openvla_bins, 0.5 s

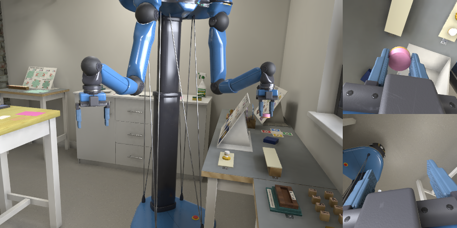R -308 38 1042, -4 97 22, -91 6 -42, 94. L 477 0 1333, -1 99 10, -99 -2 11, 38. Base. Camera 1318, 4 -97 -22

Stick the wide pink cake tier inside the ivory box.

128 128 128 128 128 128 255 191 120 199 135 127 130 101 128 128 128
